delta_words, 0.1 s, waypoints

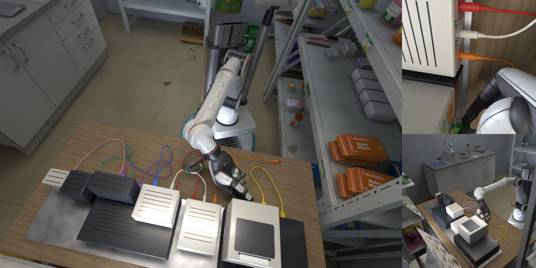R 203 701 213, 75 5 -66, 3 99 10, 0, tips 21 53 176, 23 80 179, 9 64 89, -15 61 79, -31 60 72. Base. Camera 810, 5 82 57, 100 -5 0

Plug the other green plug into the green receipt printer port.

R left 1 up 1 near 2 tipaway 0t502519494i504479492m500500500r500501500l501499501 B500500500
